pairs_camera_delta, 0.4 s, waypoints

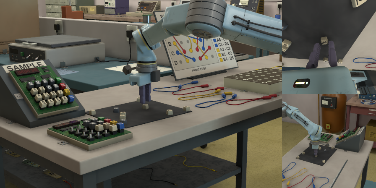R 20 13 1553, 1 98 22, 51 -19 84, 24. Camera 1259, -2 -97 -23

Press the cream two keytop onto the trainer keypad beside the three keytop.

position x=+0 y=+11 z=+2 rotation rx=+0.2 ry=-0.5 rz=-0.1 grip=-24
